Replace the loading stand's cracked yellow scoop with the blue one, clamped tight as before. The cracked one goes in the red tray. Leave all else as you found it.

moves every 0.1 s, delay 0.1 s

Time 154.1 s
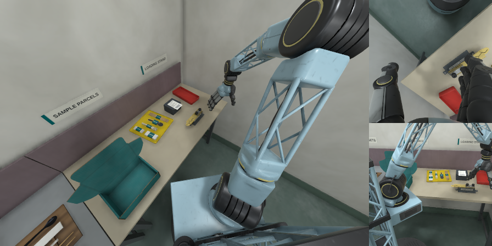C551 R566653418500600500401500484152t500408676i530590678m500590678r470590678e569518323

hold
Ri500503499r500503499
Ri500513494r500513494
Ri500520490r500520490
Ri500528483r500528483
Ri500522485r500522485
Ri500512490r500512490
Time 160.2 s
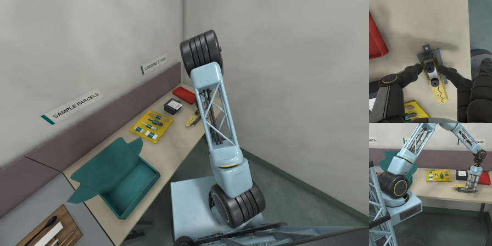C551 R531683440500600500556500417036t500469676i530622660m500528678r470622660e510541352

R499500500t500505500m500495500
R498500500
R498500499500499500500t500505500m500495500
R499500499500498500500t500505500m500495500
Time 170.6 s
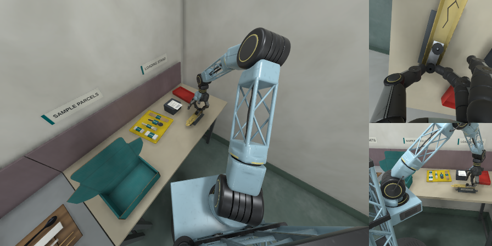C551 R531684440500600500404500526019t500478676i530595677m500520678r470596676e560540355

R500499498500449500500
R500499499500449500500
R500499499500450500500e526512503
R500499499500451499500
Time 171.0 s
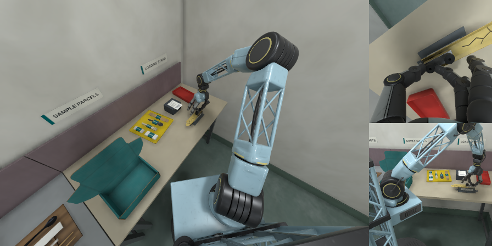C551 R530684440500600500411500455019t500477676i530595677m500520678r470596676e570544356

R500499499500451499500
R500499499500451500500
R500499499500451500500
R500499499500451500500
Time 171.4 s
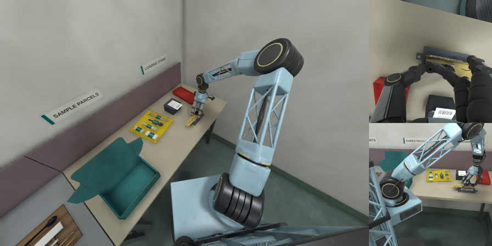C551 R530684440500600500461500408019t500477676i530595677m500519678r470596676e579549357

R500499499500452500500e523516502
R501499499500453500500
R500499499500457500500
R500499499500473500500
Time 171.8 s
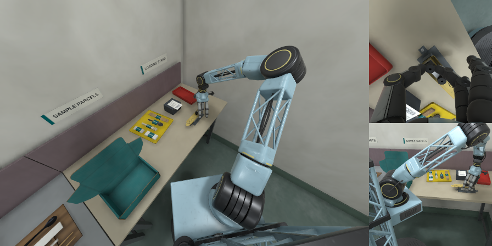C551 R530684440500600500529500404019t500477676i530595677m500519678r470596676e588555358

hold
hold
R500499500t500509497m500489496r500499500
R500498500500504500500t500504499m500495498
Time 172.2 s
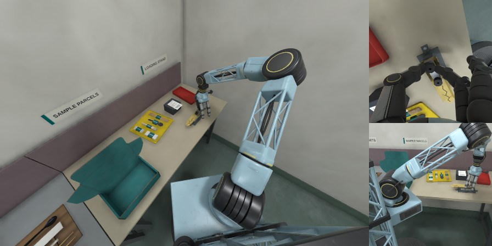C551 R530684440500600500543500410019t500477676i530595677m500519678r470596676e591557359

R500497500500508500500t500499500m500499500r500501500
R500497500500517500500m500501500r500501500
R500496500500527500500t500499500
R500497500500537500500
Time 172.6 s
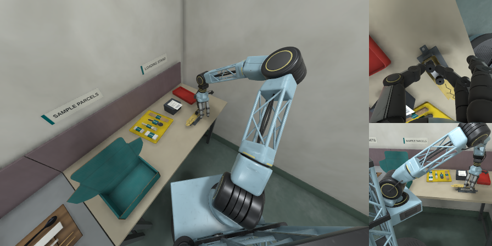C551 R530683440500600500527500404023t500475676i530595677m500521678r470596676e589556358

R500498499500545500500t500499499m500501499e484486497
R500498500500548500500t500495499i500504498m500505499r500503498
R500499500500549500500i500516491m500505500r500515491
R500499500500549500500t500497500i500518489r500521487
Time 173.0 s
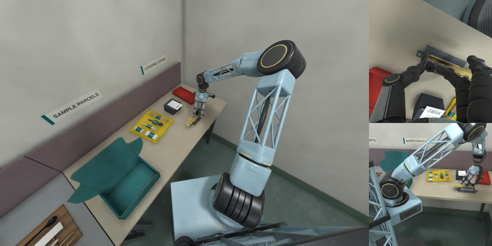C551 R530682440500600500465500406027t500473676i530597676m500524678r470597675e582550357

R500499500500549500500i500518489r500519487
R500499500500549500500i500515489r500514489
R500500500499549500500i500511491r500509493
R500500499499550500500i500507494r500506495
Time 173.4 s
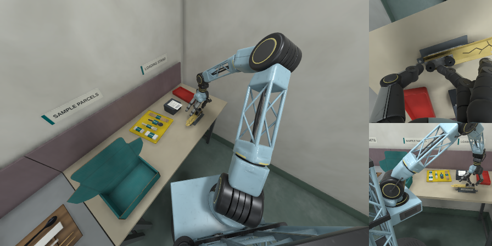C551 R530682440500600500412500452032t500471676i530618662m500526678r470619661e573545356

R500500500500551500500r500503497
R500499500500551500500e479492497
R499500500500551500500i500501499r500501499
R500500500500551500500
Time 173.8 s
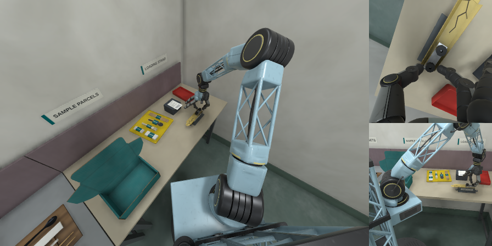C551 R531682440500600500403500523032t500471676i530624657m500526678r470624657e563541355

R500499499500550500500
R500499499500550500500
R500500500500551500500
R500500500500551500500
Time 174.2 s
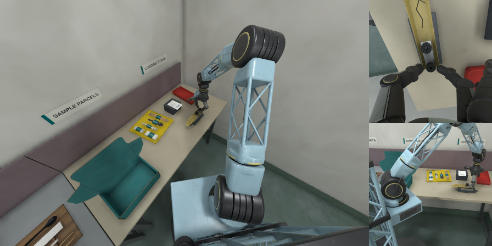C551 R530682440500600500443500582032t500471676i530625657m500526678r470624657e553538354

R500500500500551500500
R500500500500550500500
R499500500500550500500
R499500500500551501500
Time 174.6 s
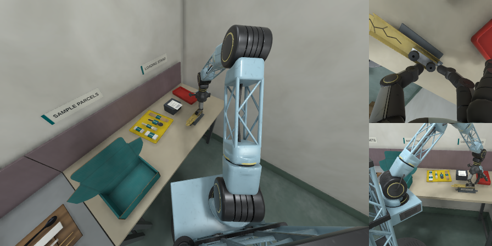C551 R530682440500600500513500599032t500471676i530625657m500526678r470624657e543536353

R500500500500551501500e481499499
R500501499499551500500
R500502499499550500500
R499502500500550500500
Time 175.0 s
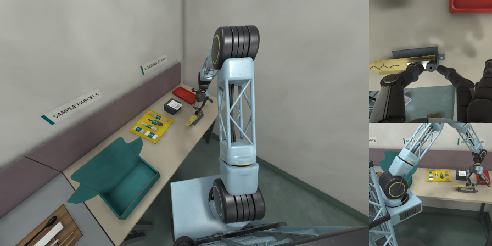C551 R530682440500600500576500565031t500472675i530625657m500526678r470624657e535536352

R500502500500551500500
R500502500500551500500
R500503500499551500500
R500503500499550500500
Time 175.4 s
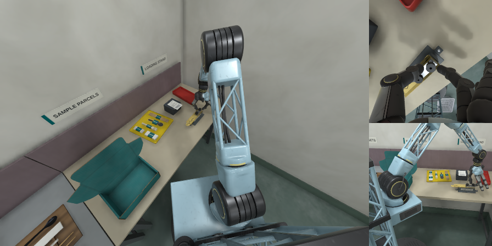C551 R530683440500600500600500497031t500472676i530625657m500526678r470624657e525537352

R500502500500543500500
R500501500500524499500
R500500500500508499500
hold
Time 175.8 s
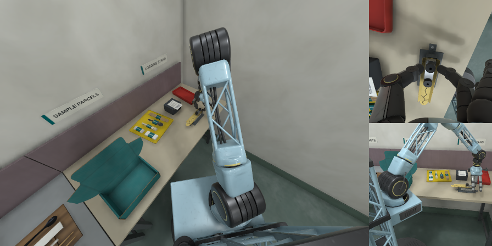C551 R531684440500600500587500450031t500472676i530625657m500526678r470624657e517539352

hold
R500500499500499500500t500502500m500497500
Rt500504500m500495500
R501500500500498500500
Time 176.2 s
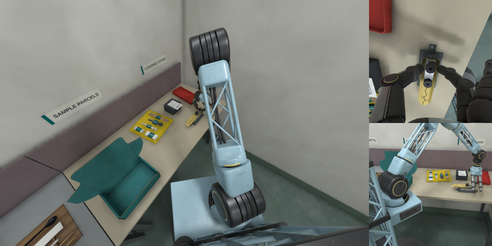C551 R530684440500600500587500450029t500472676i530625657m500525678r470624657e516540352

Rt500504500m500495500
R500499500500496500500t500504500m500495500
R500499500500493500500t500499500m500499500
R500500500500485500500t500503499i500498502m500494498r500499502
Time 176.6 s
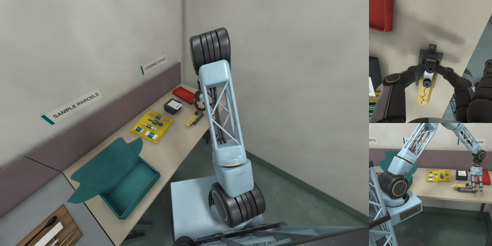C551 R531684440500600500589500454022t500476676i530625657m500521679r470624657e517539352

R500500500500476500500t500506498i500493506m500489496r500496504
R500500500500463500500t500509497m500485494r500493506
R500499500500454500500i500492506m500487495r500493506e526495501
R500499500501450500500t500509498i500492506m500486495r500492506
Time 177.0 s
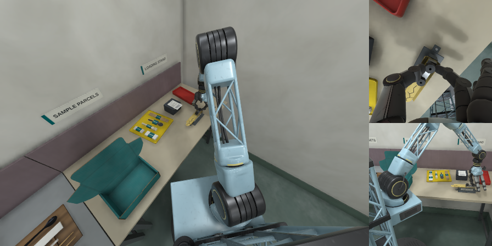C551 R531684440501600500600499494019t500477675i530619662m500520678r470620661e521539352

R500499500501449501500i500492506r500492506
R499499500500449500500t500508497i500492505r500492506
R499499500500449500500i500492505r500492505
R499499500500449500500i500492505m500485494r500492505
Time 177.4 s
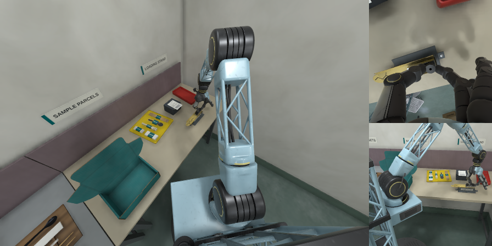C551 R531684440501600500578500562019t500478675i530609669m500520678r470611668e532537353

R500499499500449500500i500492505r500492505
R499499499500449500500i500492505r500492504
R499499499500449500500
R499499499500449500500
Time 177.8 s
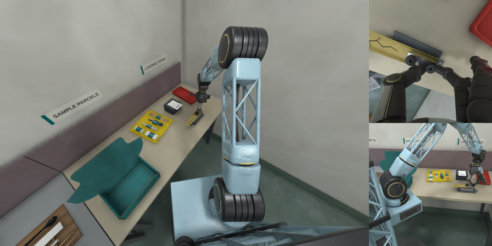C551 R531684440501600500516500599019t500478675i530600674m500520678r470601674e541537354

R499499499500449500500t500507498i500499500r500495502
R499499499500449500500
R499499499499449500500
R499499499499449500500i500498501
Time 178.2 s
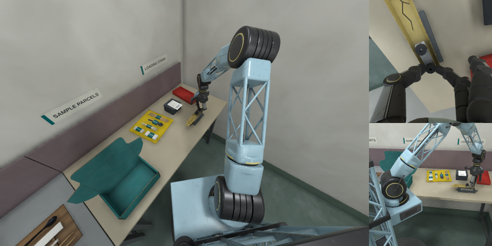C551 R531684440500600501446500584019t500478675i530598675m500520678r470596676e550538354

R499499499500448500500e528507502
R500499498500448500500
R500499498500449500500
R500499498500449500500
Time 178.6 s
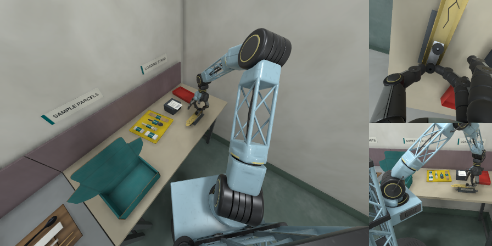C551 R530684440500600500403500525019t500477675i530596676m500520678r470595676e561541355

R500499498500449500500
R500499499499449500500
R500499499500450500500
R501500499500451500500
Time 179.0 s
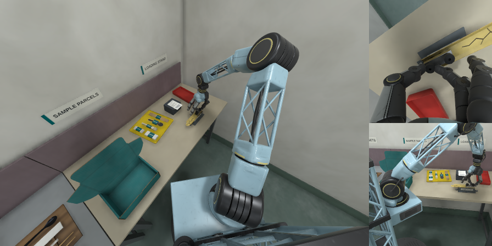C551 R530684440500600500411500454019t500477676i530596676m500519678r470595676e571544356

R501499499500451500500
R501499499500451500500
R501499499500451500500e524515502
R501499499500452500500
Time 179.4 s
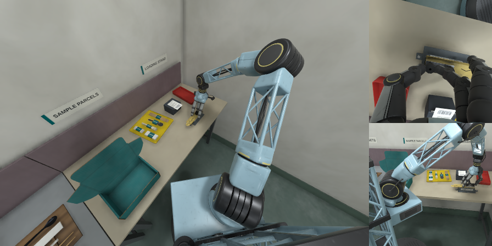C551 R530684440500600500463500407019t500477676i530596676m500519678r470595676e580549357

R500500500500452500500t500509496i500499500m500487495
R500499500500452500500
R501499500500457500500
R501499500500474500500
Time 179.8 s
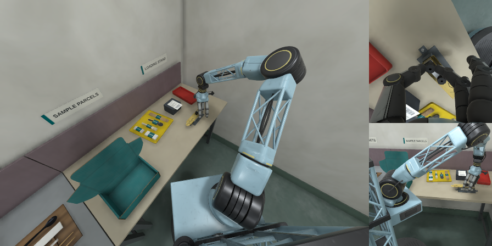C551 R530684440500600500530500405019t500477675i530595676m500519678r470595676e588556358

hold
R500499500
hold
Rt500506498m500491497
R500498500500504500500t500502499m500497499
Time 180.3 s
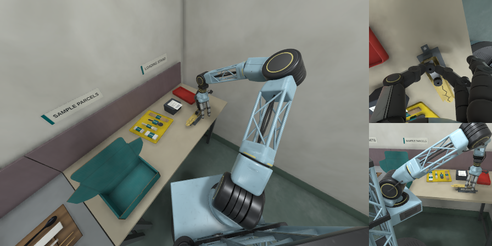C551 R530684440500600500544500410019t500477675i530595676m500519678r470595676e591558359

R500497500500509500500t500499500m500501500
R500496500500518500500
R500496499500527500500t500499500e492490497
R500497499500538500500t500499500m500500499e488488497
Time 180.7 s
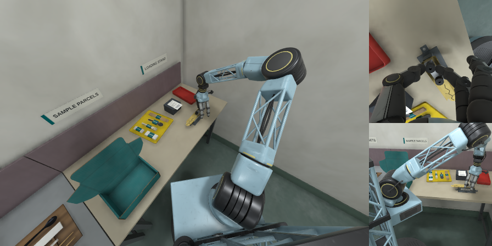C551 R530683440500600500532500405022t500476675i530595676m500521678r470595676e589556358

R499499500500545500500t500497500m500503500
R500499500500548500500t500496500m500504500
R500499500500549500500t500497500i500504498m500504500r500504498
R501499500500549500500t500499500i500516491r500515492
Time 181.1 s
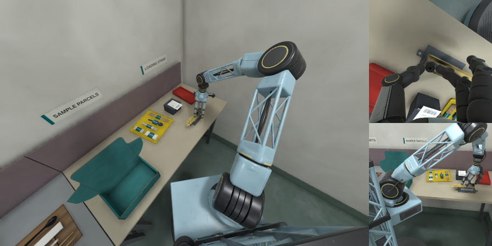C551 R530682440500600500472500404027t500473675i530595676m500523678r470595676e583551357

R500499500500549500500i500520489r500520489
R500499500500549500500i500520488r500519488
R500500500500550500500t500499500i500515489m500501500r500515489e480490498
R499500500499550500500i500509492r500510492
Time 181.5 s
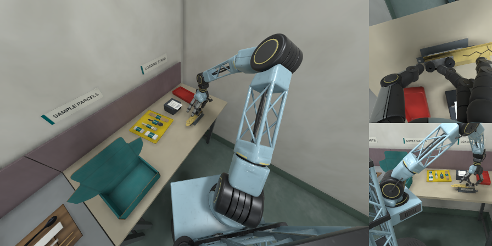C551 R531682440500600500416500445031t500472676i530614666m500526678r470613666e573545356

R500500499499551500500i500506495r500507494
R500499500500551500500i500504497
R500499499500551500500r500502498
R500500500500551500500
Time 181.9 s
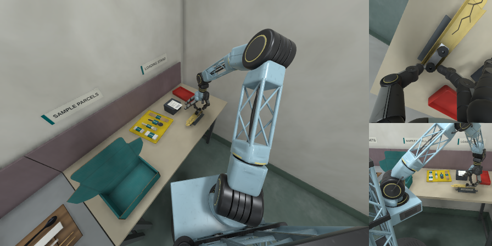C551 R531682440500600500401500515032t500471676i530624657m500527678r470623658e564541355

R500500500500551500500i500501499
R500500500500551500500
R500500500500551500500
R500500499500550500500
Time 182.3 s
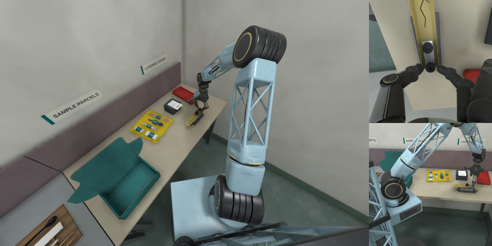C551 R530682440500600500437500578032t500471676i530623658m500527678r470624657e554538354

R500500499500550500500
R500500500500551500500
R500500500500551500500e481499499
R500499500500551500500
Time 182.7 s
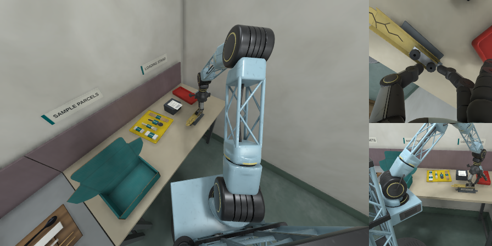C551 R531682440500600500505500600032t500471676i530623658m500527678r470624657e544536353

R501500500500551501500
R499500500500551501500
R499502500499550500500
R500502499499550500500
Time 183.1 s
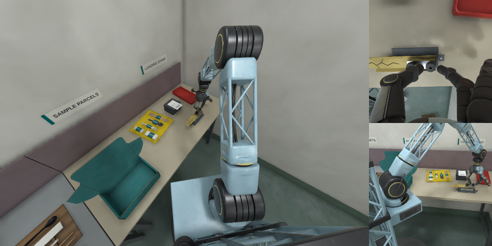C551 R531682440500600500571500570032t500471675i530623658m500527678r470624657e536536352

R500503500500551500500
R501502500500551500500
R500502500500551500500
R500502500499551500500
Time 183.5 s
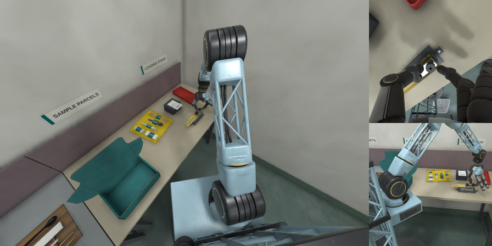C551 R530683440500600500600500505032t500471675i530623658m500527678r470624657e526537352

R500502500499541500500
R500501500500522499500
hold
R500500500500500500500
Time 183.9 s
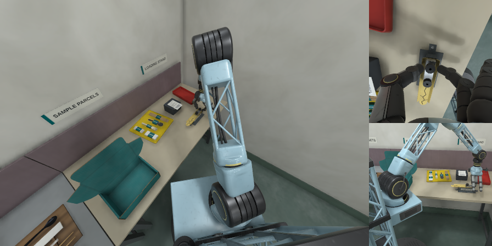C551 R531684440500600500587500450032t500471675i530623658m500527678r470624657e518539352

hold
hold
Rt500502500m500498500
Rt500504500m500496500
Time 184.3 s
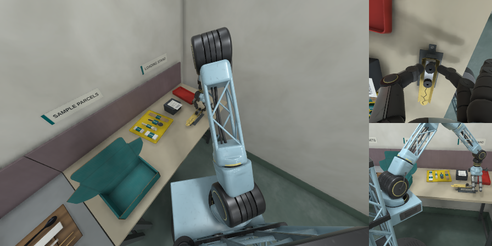C551 R530684440500600500587500450032t500471675i530623658m500527678r470624657e518539352

R500500500500499500500
R500500500500498500500t500504500m500496500
R500499500500496500500t500504500m500496500
R500499500500493500500m500496500
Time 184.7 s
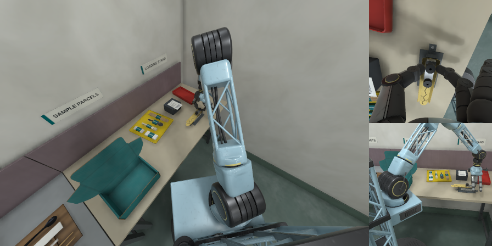C551 R531684440500600500587500451025t500475675i530623658m500523678r470624657e518539352

R500500500500485500500t500499500m500499500
R500500500500475500500t500503499i500500499m500494498r500498502
R500500500501463500500t500506498i500496503m500489496r500494505
R500499500501454500500t500509497i500492506m500486495r500493506
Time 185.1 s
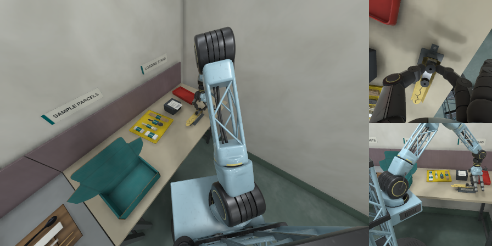C551 R531684440500600500596500471022t500476675i530623659m500521678r470624657e521539352

R500499500500450500500i500493506r500492506
R500499500500449500500t500509497i500495504m500486495r500492506
R500499500500449500500i500497502r500492506
R500499499501449500500r500492505
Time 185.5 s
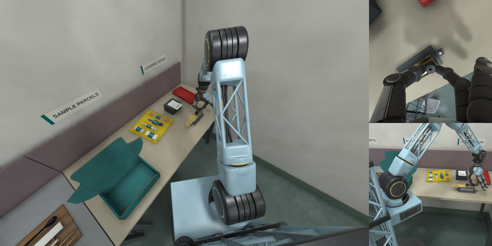C551 R531684440500600500592500538019t500478675i530612668m500520678r470615664e529537353

R499499500500449500500i500498502r500492505e527498501
R499499500500449500500i500497502r500492505
R500499500500449500500t500507498i500498501r500492505
R499499499500449500500r500492505
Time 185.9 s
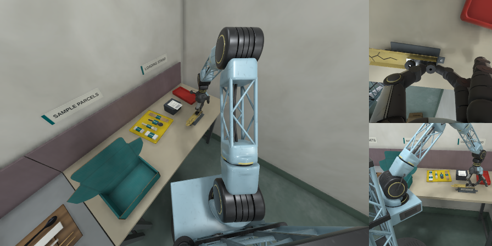C551 R530684440501600500543500590019t500478675i530609670m500520678r470606670e539537354

R499499499500449500500r500492504
R499499499500449500500
R499499499500449500500
R499499499500449500500
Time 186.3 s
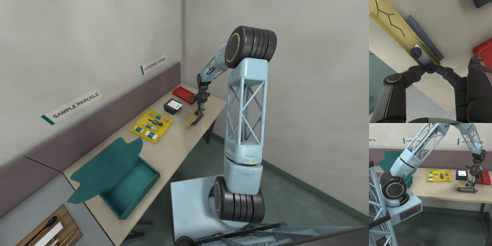C551 R531684440501600500471500596019t500478675i530602674m500520678r470597676e549538354

R499499499500449500500
R500499499500449500500
R500499499499449500500
R500499499499449500500e528510503
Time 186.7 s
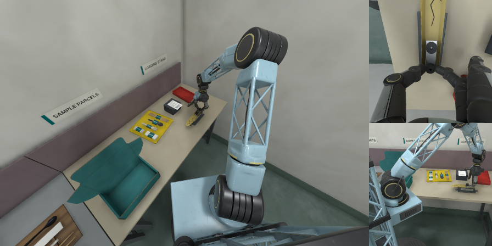C551 R531684440500600501414500551019t500478675i530602674m500520678r470596676e558540355

R500499499500449500500
R500499498500449500500
R500499499500449500500
R500499499500449500500
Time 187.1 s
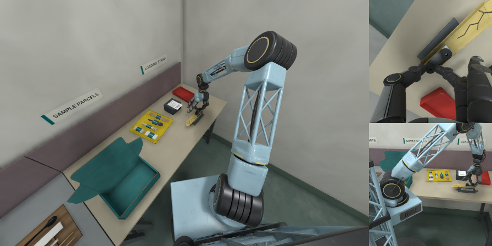C551 R530684440500600500402500480019t500477676i530602674m500520678r470596676e569544356

R500499499500450500500
R500499499500451500500
R500499499500452500500
R501499499500452500500
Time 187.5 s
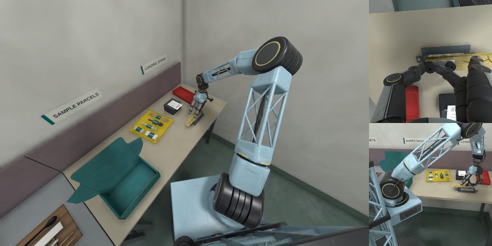C551 R530684440500600500440500420019t500477676i530602674m500519678r470596676e578548357

R501499499500451500500e524516502
R500499499500451500500
R501499500500452500500t500509496m500487495r500499500
R500499500500457500500
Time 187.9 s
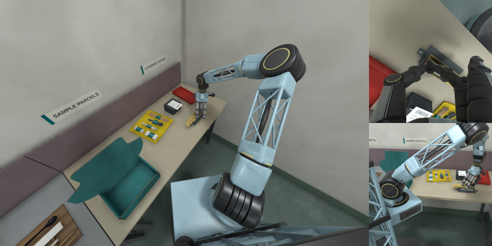C551 R530684440500600500505500400019t500477676i530602674m500519678r470596676e587554358

R500499500500474500500
hold
hold
hold
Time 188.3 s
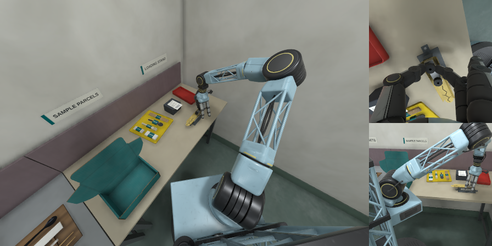C551 R530684440500600500544500410019t500477675i530602674m500520678r470595676e591558359

hold
R500498500500503500500t500506498i500504497m500491497
R500497500500508500500t500502499i500501499m500497499
R500496500500517500500t500499500i500501500m500501500
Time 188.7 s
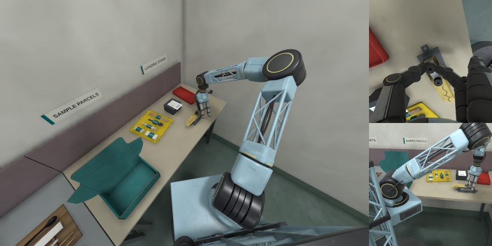C551 R530684440500600500542500409019t500477675i530602674m500520678r470595676e591558359

R500496499500527500500
R500496499500537500500t500499500e488488497
R500498500500544500500t500499500m500501500
R501499500500548500500t500497500i500505497m500504500r500505498
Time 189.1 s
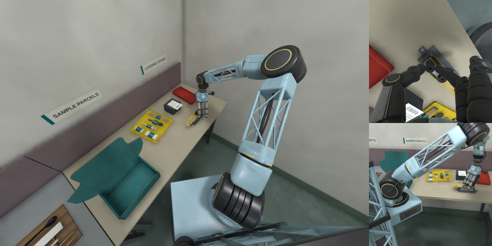C551 R530682440500600500508500400023t500475675i530602674m500522678r470595676e587554358

R500499500500549500500t500496500i500504498m500505500
R499499500500549500500t500497500i500507496r500509495
R500500500500549500500i500510493m500502500r500516491
R500499499500549500500i500507495r500516490
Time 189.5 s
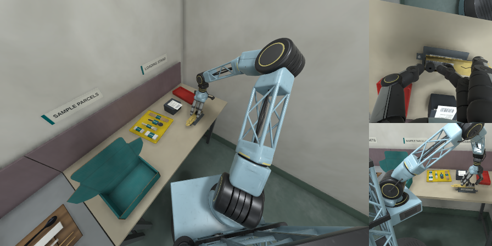C551 R530682440500600500442500419030t500472676i530607671m500526678r470600674e579548357

R500500499500549500500i500511491r500515490e481490498
R500499500500550500500i500511491r500512491
R501500500499551500500r500509493
R500499500500551500500i500506495
